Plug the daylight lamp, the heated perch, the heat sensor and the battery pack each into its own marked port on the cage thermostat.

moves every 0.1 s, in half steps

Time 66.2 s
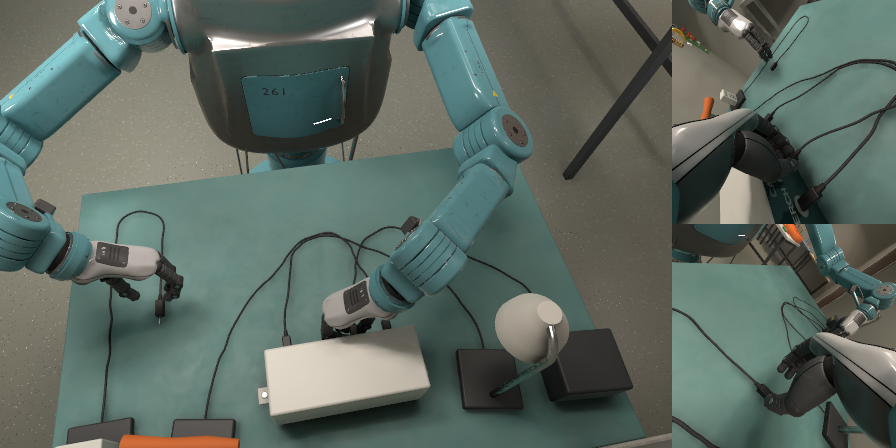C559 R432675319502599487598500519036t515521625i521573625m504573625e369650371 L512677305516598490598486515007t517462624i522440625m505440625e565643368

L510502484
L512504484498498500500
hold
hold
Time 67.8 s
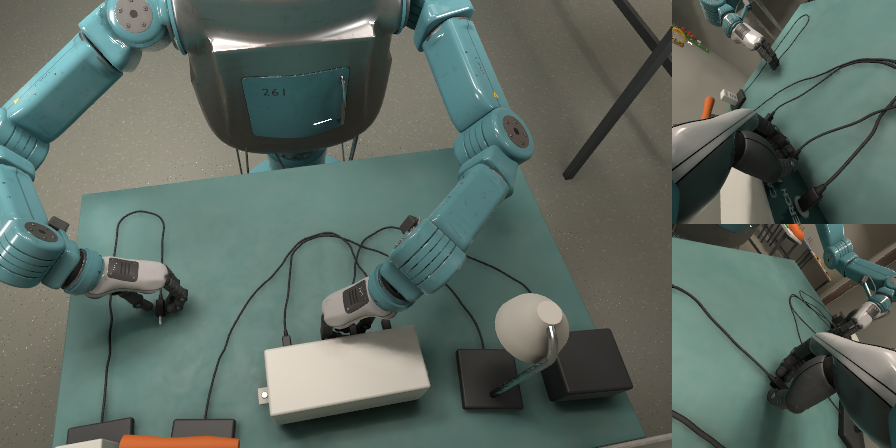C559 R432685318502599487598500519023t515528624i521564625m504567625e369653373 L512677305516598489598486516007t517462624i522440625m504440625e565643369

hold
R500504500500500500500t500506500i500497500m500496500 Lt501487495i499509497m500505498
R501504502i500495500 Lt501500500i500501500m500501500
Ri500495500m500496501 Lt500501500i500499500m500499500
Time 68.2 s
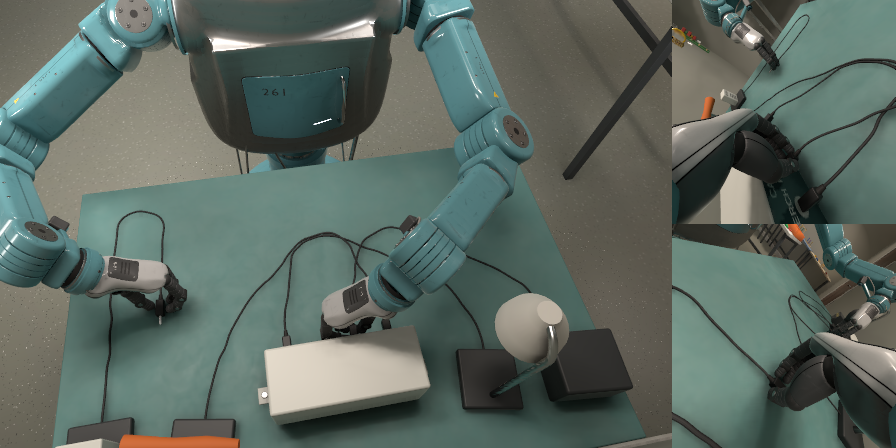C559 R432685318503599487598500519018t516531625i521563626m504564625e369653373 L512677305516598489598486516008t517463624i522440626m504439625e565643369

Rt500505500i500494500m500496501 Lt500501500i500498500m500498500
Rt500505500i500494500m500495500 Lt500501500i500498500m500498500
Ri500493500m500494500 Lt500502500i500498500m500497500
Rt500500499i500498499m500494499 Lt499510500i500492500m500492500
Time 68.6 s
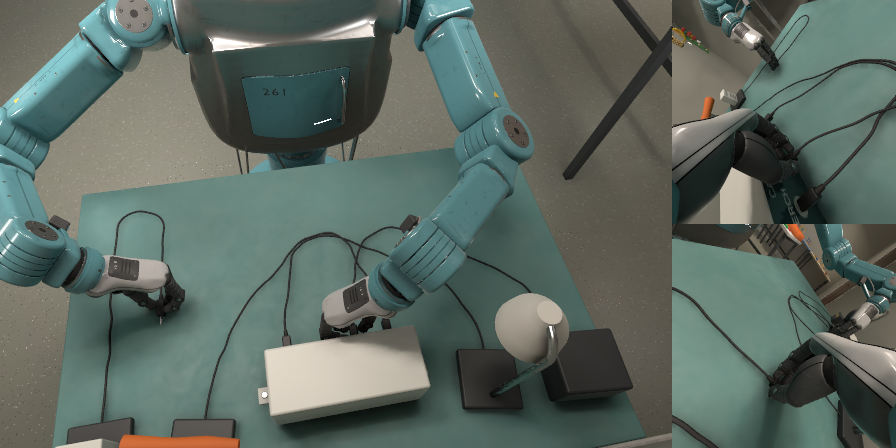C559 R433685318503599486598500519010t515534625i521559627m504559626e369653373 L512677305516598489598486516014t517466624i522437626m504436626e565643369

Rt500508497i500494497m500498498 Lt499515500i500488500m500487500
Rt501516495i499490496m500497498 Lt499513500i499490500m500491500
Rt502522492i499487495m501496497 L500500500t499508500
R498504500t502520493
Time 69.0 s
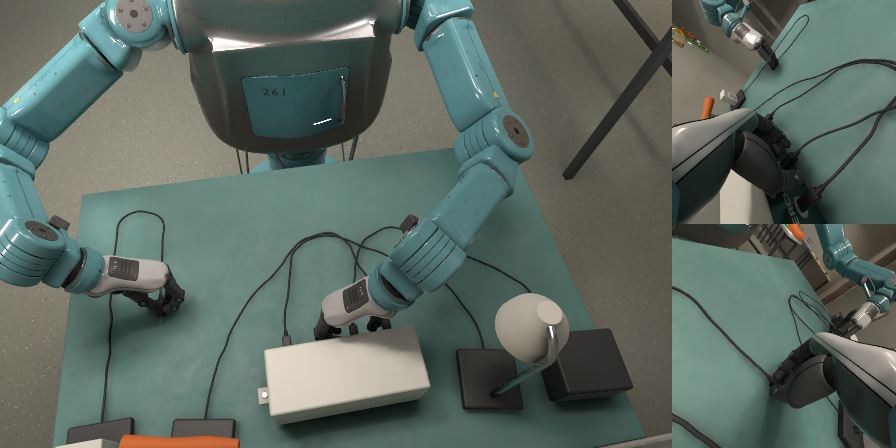C559 R432685318503599487598500519008t515535624i521558626m504559625e369653373 L512677305516598489598486516039t516479624i521426626m504426626e566643369

hold
R498504500
Rm500494498
R500496500 L498494501
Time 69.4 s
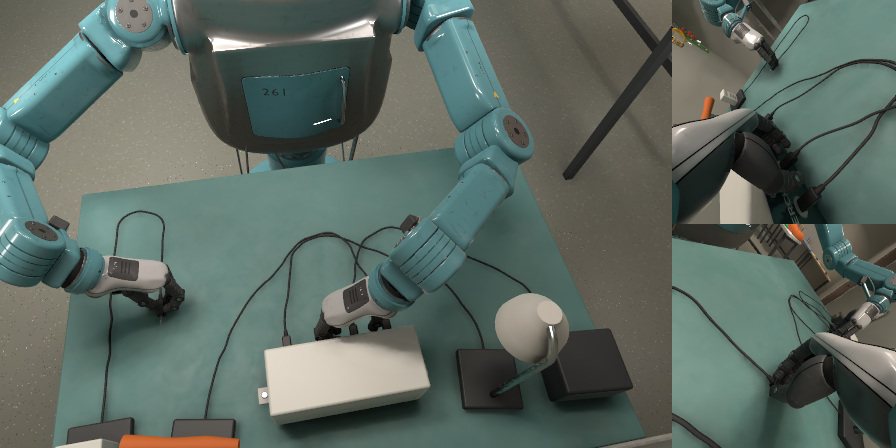C559 R432685318503599487598500519008t515535624i521558626m505559625e369653373 L512677305516598489598486516040t515481624i521425626m504426626e566643369

R502484499 L495484505e506488499
R515462499e506486485 L499464514
R531440499e515482473 L505444524498496500500
R556440497e532488460 L523442534496488501500
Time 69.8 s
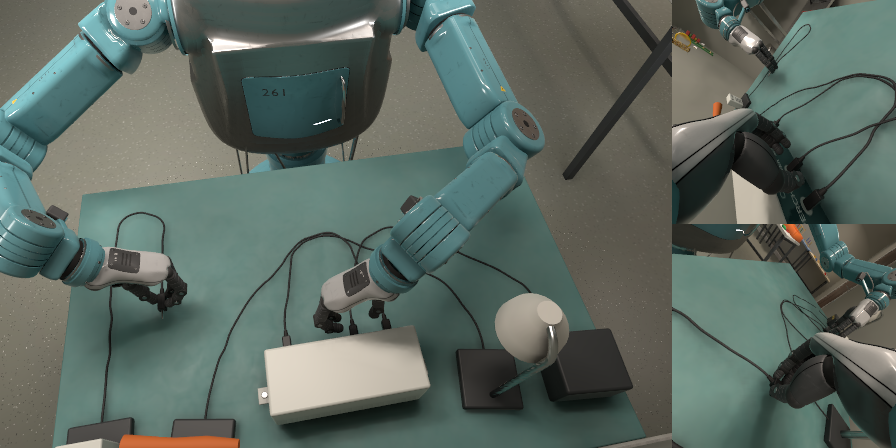C559 R437676318503599486598500519008t515535624i521558626m504559625e371651370 L512668309516598488597486518040t515481624i521425626m504426626e568640369

R583458495 L548458542491478502500
R602478493 L569472547487470503500
R609490493 L575478547487466503500
R609494493499502498500 L575478547487466501500
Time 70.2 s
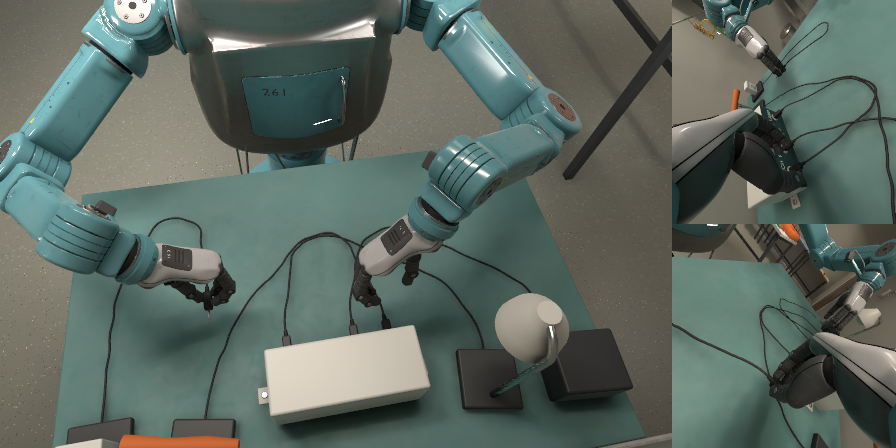C559 R458672316502599487598500519008t515535624i521558626m504559625e384652359 L526662318518597483591490540040t515481624i521425626m504426626e585641378

R608496495 L573478546487468501500
R608496495 L573478548487468501500
R609494493500500500500 L571480546487468501500
R607496492 L565482540489472502500
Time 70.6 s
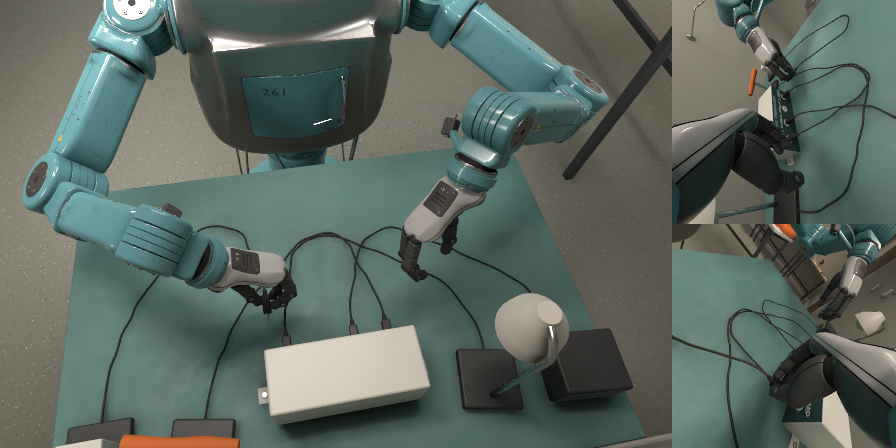C559 R481671315502599487598500518008t515535624i521558626m504559625e401652350 L542657328521595478579496561040t515481624i521425626m504426626e599642391

R605500492 L554486533491478502500
R588510484 L539490526494482501500
R561524475 L525492516496488499500
R533532473 L515496508498494500500
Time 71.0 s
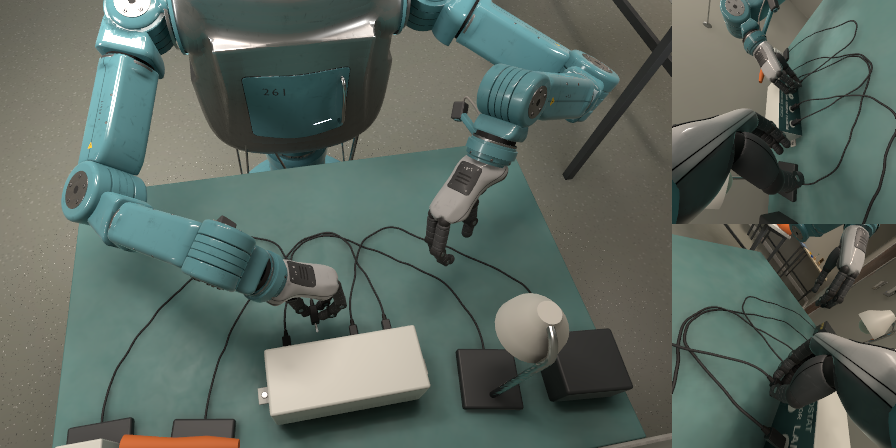C559 R497674311502599487598500518008t515535624i521558626m504559625e417651346 L549655333523594476572500569040t515481624i521425626m504426626e606641400

R514526477
R506516485
hold
hold
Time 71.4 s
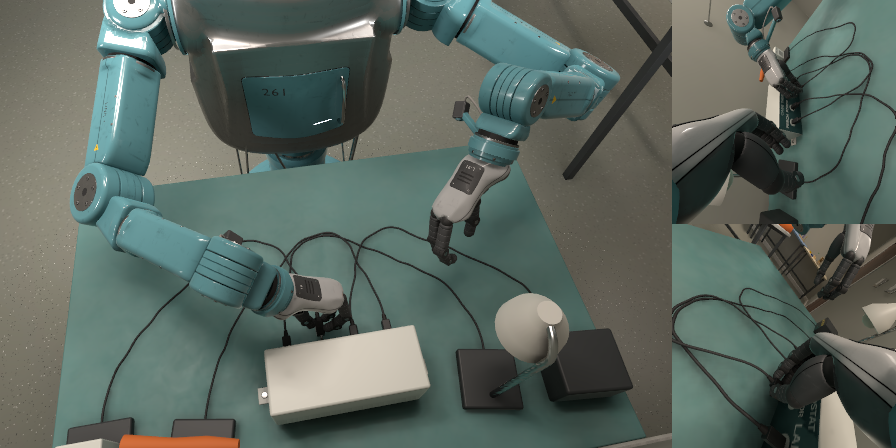C559 R498677308503599487598500518008t515535624i521558626m504559625e420652346 L550655333523594476572500570040t515481624i521425626m504426626e606641401

hold
R501500496500502500500
R501500494t503519493m500494497
R502500492500502500500
R500500490
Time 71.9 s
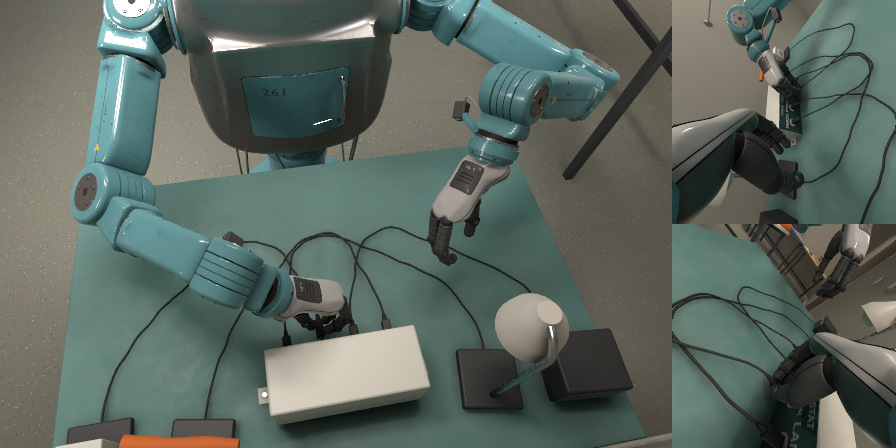C559 R498677307503599487599500517008t515535624i521558626m504559625e420651346 L550655333524594476572500570040t515481624i521425626m504426626e606641401

R500498490
R502498492
R501500494
R501500494
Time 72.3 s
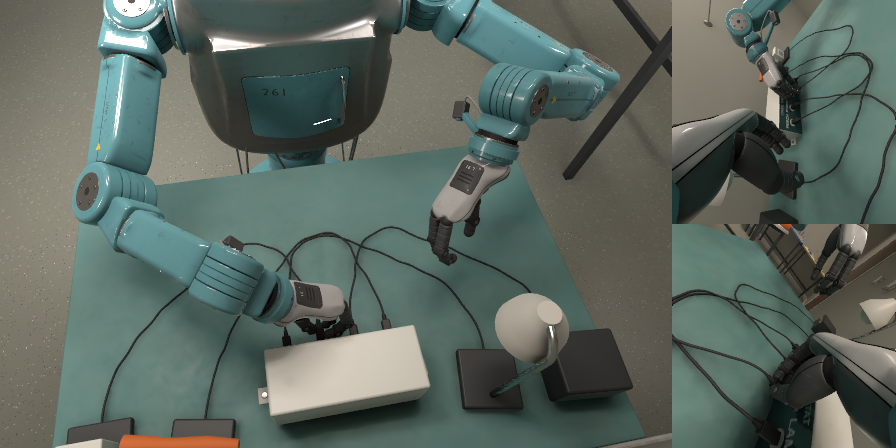C559 R499677306502599487599500517008t516535624i521558626m504559625e421651346 L550655333524594476572500570040t515481624i521425626m504426626e606641401

L500500500
hold
hold
R499502496t503524490i499483493m500493497 L500500500
R498502491t503526490i498482493m500492497
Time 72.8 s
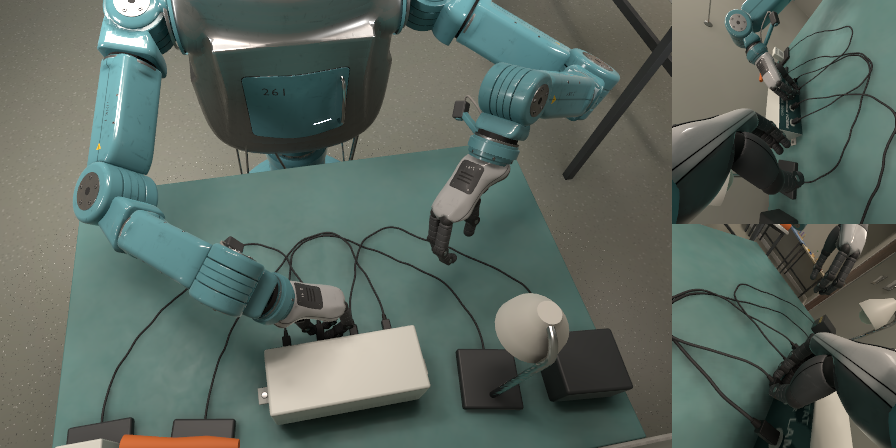C559 R499677305502599487599500517007t516536624i522558626m504559625e421651346 L550655333523594476572500570040t515481624i521425626m504426626e606641401

R499502487t503526489m500492496
R497502485i498482492
R498502483
R497500479
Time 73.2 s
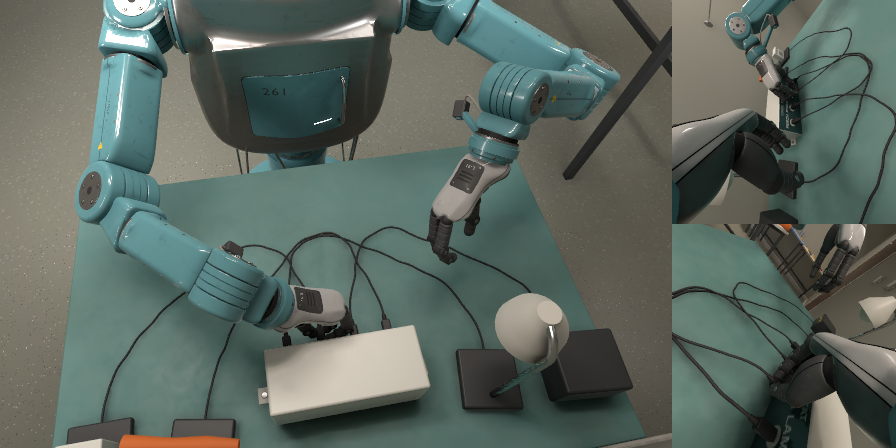C559 R499677304503599487598500518007t517537624i521558626m504559625e423650346 L550655333524594476572500570040t515481624i521425626m504426626e606641401

R497502479
R495502478t500524490i498481492
R496502481
R496502481
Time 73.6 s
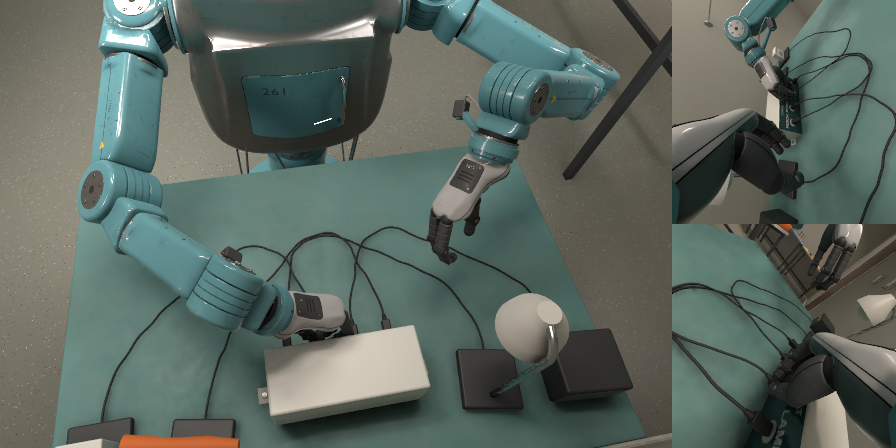C559 R499677302503599487598499518007t519537624i522558626m504559625e424649345 L550655333524594476572500570040t515481624i521425626m504426626e606641401

hold
hold
R496502489
R497502495
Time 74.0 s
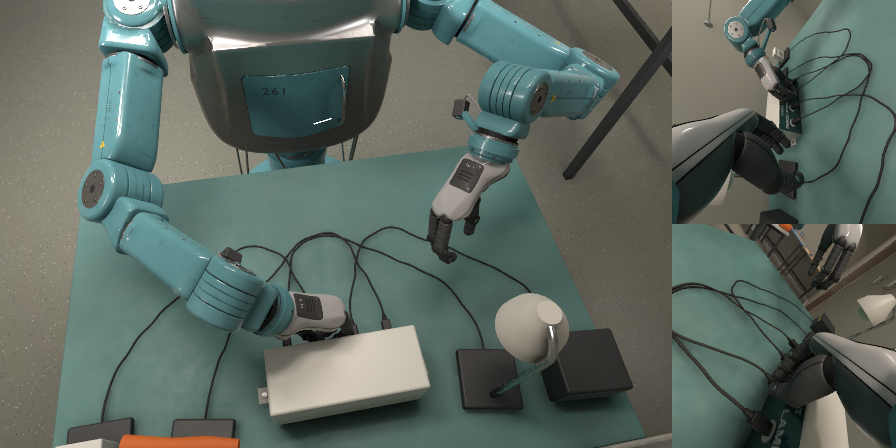C559 R499677302503599487598500518007t519537624i523558626m504559625e424649345 L550655333524594476572500570040t515481624i521425626m504426626e606641401

R498502500
R500502502
R501500504
R501500504t501525489
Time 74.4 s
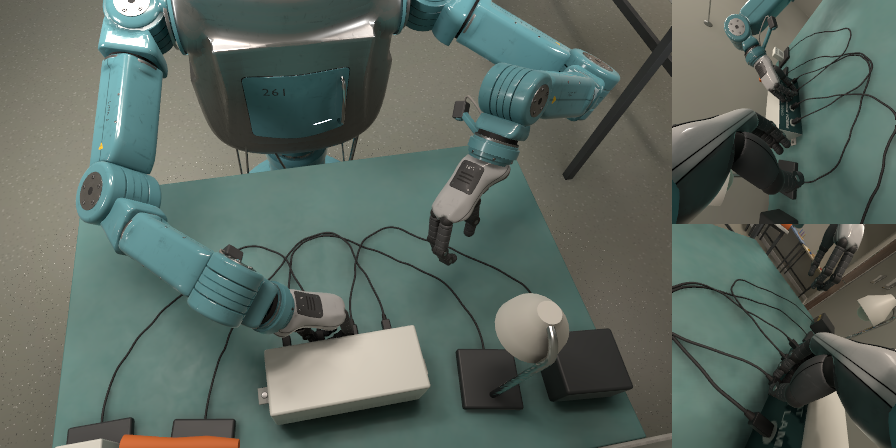C559 R499677302503599486599500517007t517536624i522558626m504559625e423650345 L550655333523594476572500570040t515481624i521425626m504426626e606641401

R501500504
hold
hold
Rt501519493i498486495m501493498
R500500502t500507498i499495498m500498499
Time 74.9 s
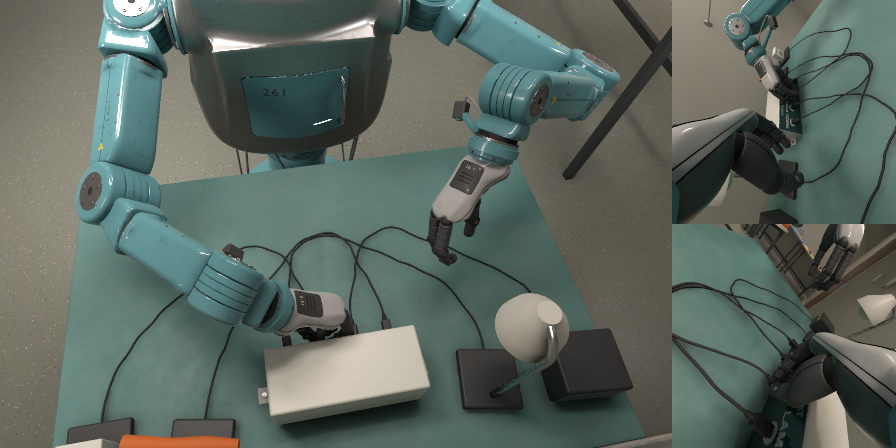C559 R499677303503599486599500517008t517536624i521558626m504559625e423650345 L550655333524594476572500570040t515481624i521425626m504426626e606641401

Rt500499500i500501500m500501500
Rt500499500i501501500
R502500500t500498500i501502500m500502500
Rt500498500i500502500m500502500
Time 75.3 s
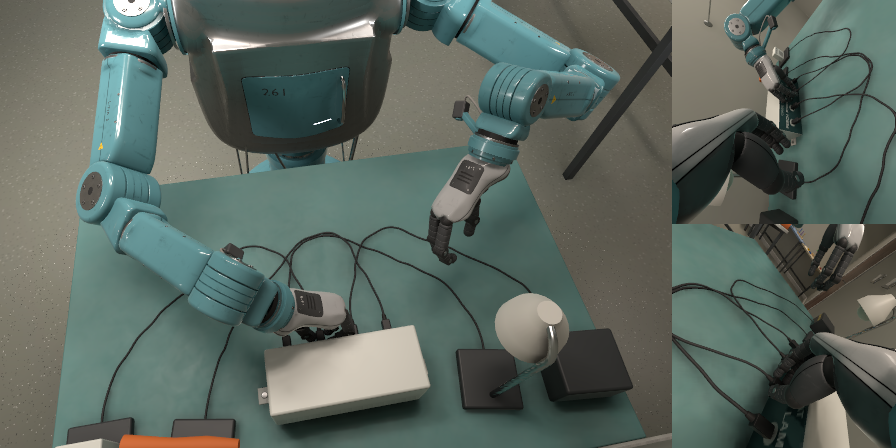C559 R499677303503599487599500517012t517533625i522561626m504561625e423650346 L550655333524594476572500570040t515481624i521425626m504426626e606641401

R499490504t500494500i500506500m500506500
R497476512t499489500i499510500m500512500
R493456521t499485500i499514500m500515500e483480494
R487442530500502500500t499483500i499516500m500517500
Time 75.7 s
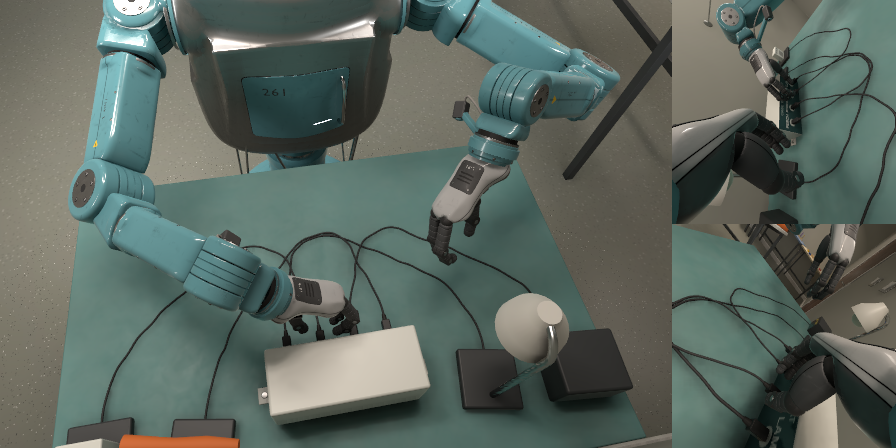C559 R498670306502599486599500517038t516521625i521573626m504575625e421648345 L550655333523594476572500570040t515481624i521425626m504426626e606641401

R472438547496508499500t499486500i500514500m500513500
R459444562492512500500m501507500
R451454567492514500500
R454460565492514500500
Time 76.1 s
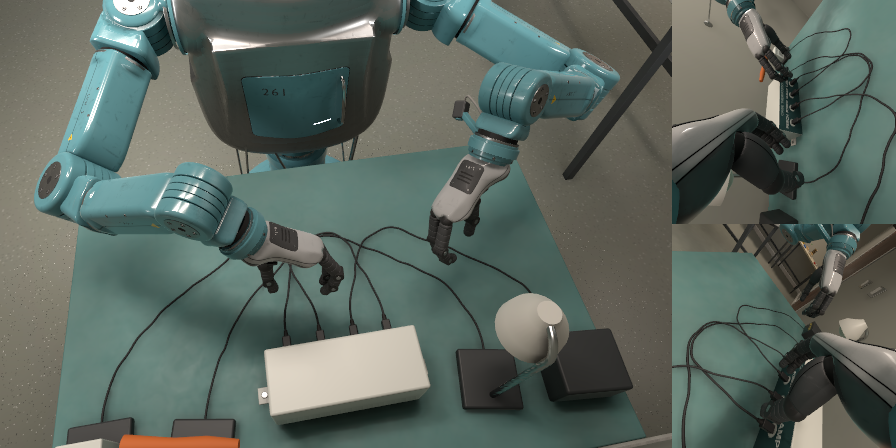C559 R490659318501598480600500508059t515510625i521584626m504585625e410646346 L550655333523594476572500570040t515481624i521425626m504426626e606641401

R460468556494514501500
R467474546496510499500
R479482530498506500500
R486490517498504500500
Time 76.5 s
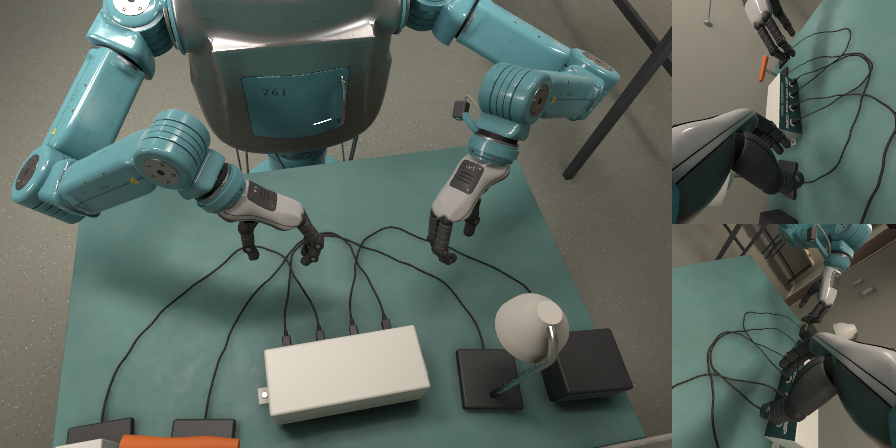C559 R484654326500597476600500501060t515510625i521584626m504585625e402646348 L550655333523594476572500570040t515481624i521425626m504426626e606641401

R494496509
hold
hold
hold
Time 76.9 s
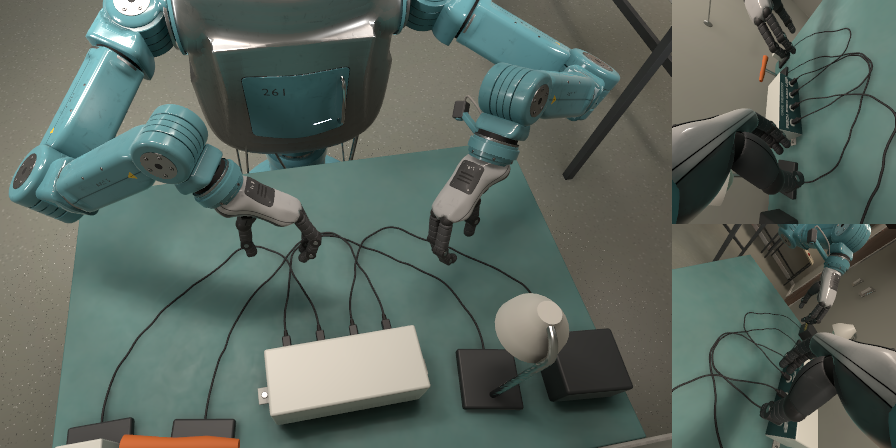C559 R483654327500597476600500501060t515510625i521584626m504585625e401645348 L550655333523594476572500570040t515481624i521425626m504426626e606641401

hold
hold
hold
hold
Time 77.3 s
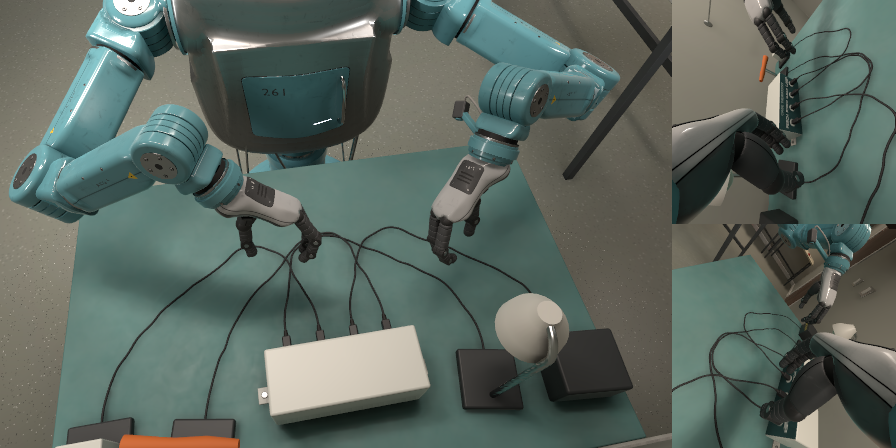C559 R483654327500597476600500501060t515510625i521584626m504585625e401645348 L550655333524594476572500570040t515481624i521425626m504426626e606641401

hold
hold
hold
hold
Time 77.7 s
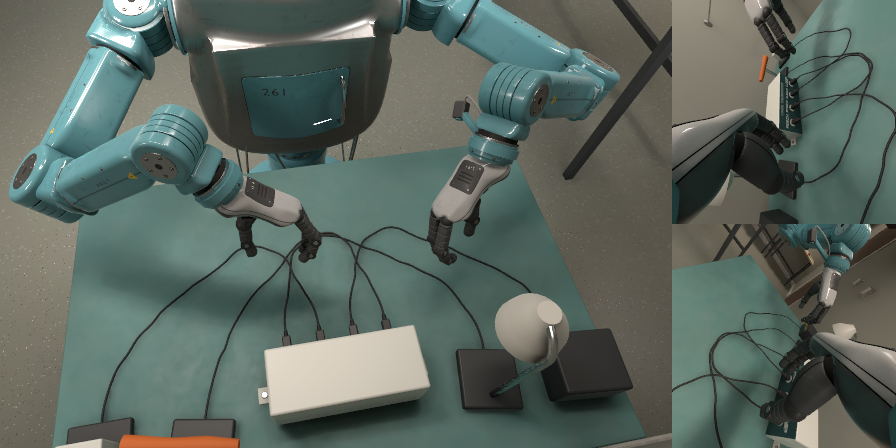C559 R483654327500597476600500501060t515510625i521584626m504585625e401645348 L550655333523594476572500570040t515481624i521425626m504426626e606641401

done
